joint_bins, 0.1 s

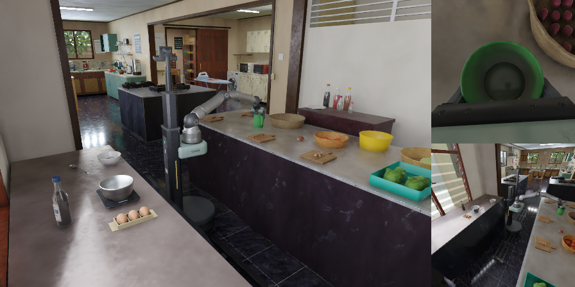R joints -17 62 -20 47 43 47 -44, 838 184 93, 46 31 -83, 56 -83 0, 95. Torso joints 435. Base. Camera -835 -1888 712, 47 82 -32, 87 -50 0

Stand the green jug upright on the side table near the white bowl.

128 127 128 127 127 130 129 205 128 128 128 128
